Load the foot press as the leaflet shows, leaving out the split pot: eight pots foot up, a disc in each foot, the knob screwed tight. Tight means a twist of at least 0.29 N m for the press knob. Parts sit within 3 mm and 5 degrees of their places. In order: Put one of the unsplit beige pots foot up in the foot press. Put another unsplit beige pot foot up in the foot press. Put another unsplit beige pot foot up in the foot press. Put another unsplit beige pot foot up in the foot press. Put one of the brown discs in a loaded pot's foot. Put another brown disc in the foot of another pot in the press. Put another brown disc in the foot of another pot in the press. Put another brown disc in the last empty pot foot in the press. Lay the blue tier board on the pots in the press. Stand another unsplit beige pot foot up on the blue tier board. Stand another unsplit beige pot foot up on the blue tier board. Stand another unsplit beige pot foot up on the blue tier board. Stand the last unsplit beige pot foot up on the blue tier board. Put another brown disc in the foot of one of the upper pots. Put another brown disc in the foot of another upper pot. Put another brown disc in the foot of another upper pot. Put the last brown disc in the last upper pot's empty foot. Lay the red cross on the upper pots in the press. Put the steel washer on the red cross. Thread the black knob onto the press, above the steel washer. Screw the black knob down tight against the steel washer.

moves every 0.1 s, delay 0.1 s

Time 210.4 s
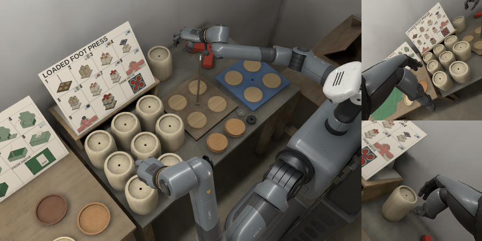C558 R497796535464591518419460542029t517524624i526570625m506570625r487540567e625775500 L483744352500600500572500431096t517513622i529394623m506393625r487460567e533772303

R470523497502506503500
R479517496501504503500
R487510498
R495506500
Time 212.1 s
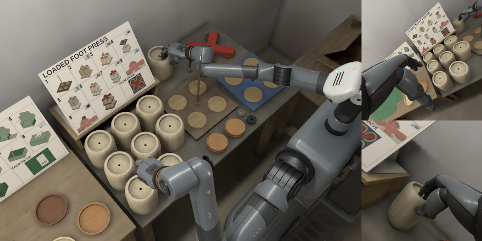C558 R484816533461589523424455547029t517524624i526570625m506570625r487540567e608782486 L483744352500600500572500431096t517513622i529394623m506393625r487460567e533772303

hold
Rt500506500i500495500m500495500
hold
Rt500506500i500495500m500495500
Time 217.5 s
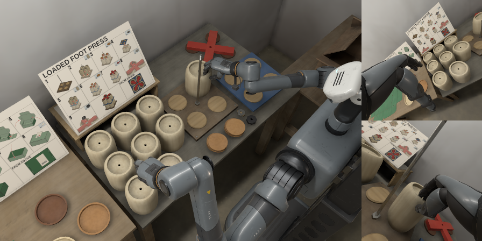C558 R531810507460589522425454547014t517529623i525560625m506560626r486543556e658796494 L483744352500600500572500431096t517513622i529394623m506393625r487460567e533772303

R501501500t500498500i500501500m500501500
Rt500497500i500502500m500502500
Rt500496500i500503499m500503499
Ri500503499m500503499
Rt500499500r500500501
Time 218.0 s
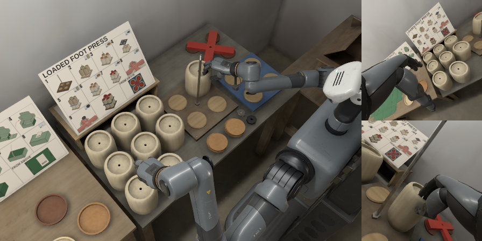C558 R532810507459589522425454547021t516526623i525563625m506563626r487542556e658796493 L483744352500600500572500431096t517513622i529394623m506393625r487460567e533772303

Rt500503500i500503500m500503500r500499505
Rr500499507
Ri500501500m500501500r500498506
Rr500499505
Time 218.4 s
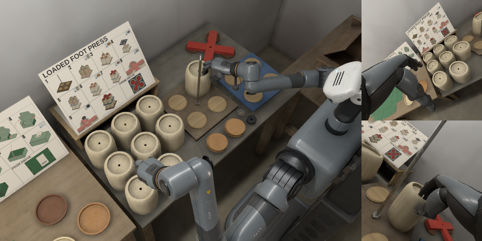C558 R532810507459589522425454547023t517526623i525566625m506566625r487541561e658796493 L483744352500600500572500431096t517513622i529394623m506393625r487460567e533772303

hold
hold
R500492500
R500484500
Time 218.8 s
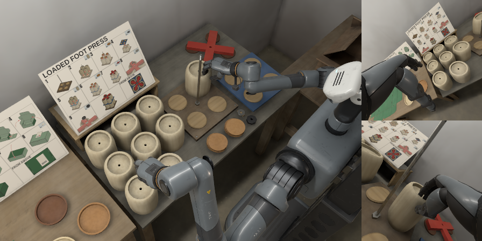C558 R532810507459589522425454547023t517527623i525567625m506566625r487540565e658796493 L483744352500600500572500431096t517513622i529394623m506393625r487460567e533772303

R501479499r500500501
R503477497t500497500i500503500m500503499
R506474491
R508474483m500503500e500491506
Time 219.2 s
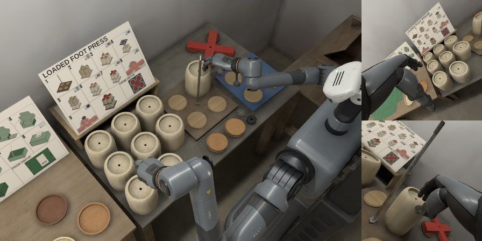C558 R532802507459589522425454547023t516527623i525567625m506567625r487540566e658794495 L483744352500600500572500431096t517513622i529394623m506393625r487460567e533772303

R508479475500499500500e498494504
R506485468500498499500
R502493461500496499500
R497500458500494500500
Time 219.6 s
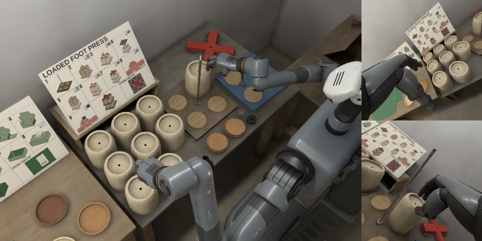C558 R535793496459589522424454546029t516524623i526569625m506570625r487540566e657792497 L483744352500600500572500431096t517513622i529394623m506393625r487460567e533772303

R489505459500494500500
R481507464500494499500
R470508470500493499500e470502496
R462509476500492500500e466499496
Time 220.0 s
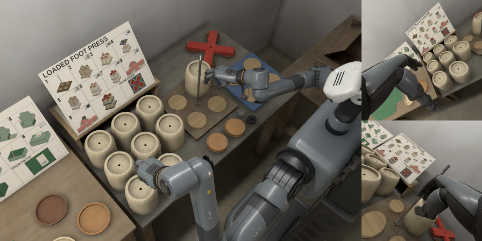C558 R531794479458589519420454539029t516524623i526569625m506570625r487540566e649796494 L483744352500600500572500431096t517513622i529394623m506393625r487460567e533772303

R456508482500492500500e464498495
R453509486500492500500e463496493
R451508490500492500500e463492493
R451509492500493500500e464491492
